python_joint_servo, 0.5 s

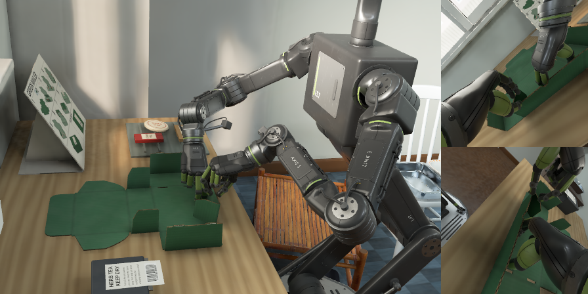R joints 50 29 -65 94 73 -69 -35, 433 -42 22, 1 -11 -99, 3 99 -11, 64, tips 15 7 124, 24 87 126, 6 86 125, -10 41 66, -21 39 59. L joints 40 41 -70 133 4 -83 69, 416 90 92, 26 -4 -97, -95 17 -26, 12, tips 16 -32 124, 23 -60 125, 6 -58 124, -10 -42 57, -22 -42 51. Torso joints 393. Base. Camera 699 1161 739, -24 -87 -42, -97 23 7
right.servo_j([0.876, 0.504, -1.132, 1.637, 1.270, -1.203, -0.615])
right.gripper.move(0.064)
right.move_thumb(0.015, 0.007, 0.124)
right.move_index(0.024, 0.087, 0.126)
right.move_middle(0.006, 0.086, 0.125)
right.move_ring(-0.010, 0.041, 0.066)
right.move_little(-0.021, 0.039, 0.059)
left.servo_j([0.704, 0.716, -1.218, 2.315, 0.074, -1.447, 1.196])
left.gripper.move(0.012)
left.move_thumb(0.016, -0.032, 0.124)
left.move_index(0.023, -0.060, 0.125)
left.move_middle(0.006, -0.058, 0.124)
left.move_ring(-0.010, -0.042, 0.057)
left.move_little(-0.022, -0.042, 0.051)
torso.move(0.393)
base.move(0.000, 0.000, 0.000)

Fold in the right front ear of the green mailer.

right.servo_j([0.872, 0.490, -1.161, 1.616, 1.239, -1.215, -0.608])
right.gripper.move(0.069)
right.move_index(0.024, 0.091, 0.125)
right.move_middle(0.007, 0.090, 0.126)
left.servo_j([0.779, 0.832, -1.157, 2.332, 0.305, -1.291, 1.046])
left.gripper.move(0.037)
left.move_thumb(0.015, -0.021, 0.124)
left.move_index(0.023, -0.072, 0.125)
left.move_middle(0.006, -0.073, 0.125)
left.move_ring(-0.010, -0.039, 0.063)
left.move_little(-0.021, -0.039, 0.058)
